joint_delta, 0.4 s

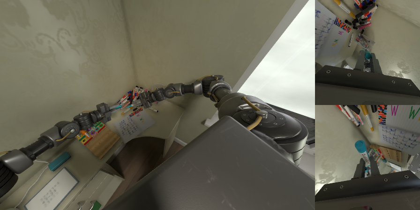R joints 58 47 -88 89 -11 6 11, 625 -182 175, 49 74 -47, -72 4 -69, 15. L joints 65 19 -94 74 -7 9 -9, 635 -67 208, 30 -89 -35, 37 -23 90, 17. Torso joints 815. Base. Camera 115 -43 757, 54 -36 -76, -56 -83 0

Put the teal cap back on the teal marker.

R483465536502511482575485 L500500500500500500500483 B500500500
